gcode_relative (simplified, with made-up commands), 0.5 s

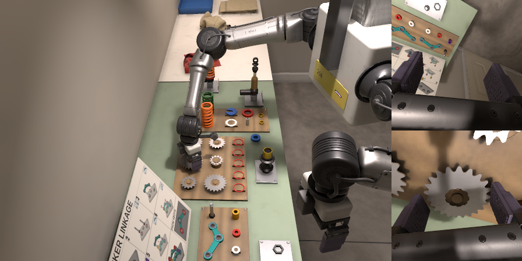R 536 -151 32, 1 -5 -100, -26 97 -5, 94. L 371 498 433, 0 0 -100, 0 100 0, 94. Base. Camera 651 876 1040, -11 -76 -64, -98 19 -6

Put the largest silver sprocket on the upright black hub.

T1 G91 G1 X0.5 Y-0.5 Z-2.0 A2.6 B0.6 C0.1 S94.0
